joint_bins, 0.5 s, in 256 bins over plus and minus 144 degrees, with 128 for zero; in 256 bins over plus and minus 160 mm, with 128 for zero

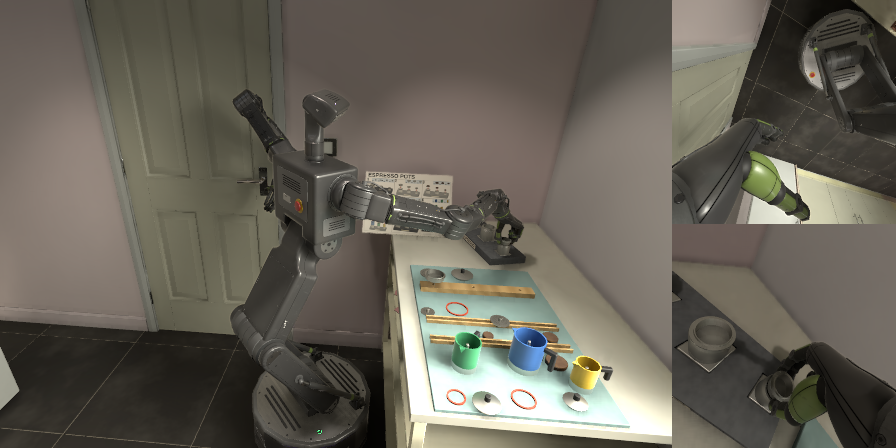R joints 72 32 -65 51 46 -62 41, 701 -334 83, 1 1 -100, 94 -34 1, 35, tips 15 22 125, 24 72 126, 6 72 125, -10 41 64, -21 40 58. L joints 16 134 -61 138 116 -71 31, 25 380 161, -88 -37 -30, -21 -25 94, 96, tips 15 12 123, 21 -106 124, 4 -106 125, -13 -107 122, -28 -104 102. Torso joints 456. Base. Camera -652 -1072 785, 53 74 -42, 82 -57 2

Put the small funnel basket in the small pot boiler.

128 128 128 127 128 129 128 132 128 119 128 128 136 128 128 136 128 128 128 128 128 128 128 128 128 128 128 128 128 128 255 128 128 128 128 128 128 128 128 128 128 128 128 128 128 128 128 128 128 128
